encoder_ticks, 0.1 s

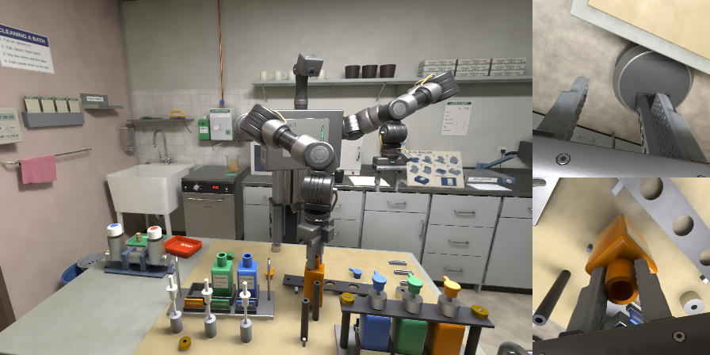R joints 99 4 -127 56 -63 27 -70, 656 -153 150, 0 0 -100, -58 81 0, 26. L joints 123 35 -119 135 -65 13 -4, 399 236 261, 0 0 -100, -18 -98 0, 60. Torso joints 834. Base. Camera 1252 -407 553, -95 19 -25, 20 98 0
3172,2095,602,2689,1333,2353,1257,26,3448,2442,693,3583,1310,2193,1999,60,834,0,0,2048

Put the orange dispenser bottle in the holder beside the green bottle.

3206,2164,667,2815,1290,2295,1381,19,3448,2439,695,3584,1310,2194,2004,60,834,0,0,2048
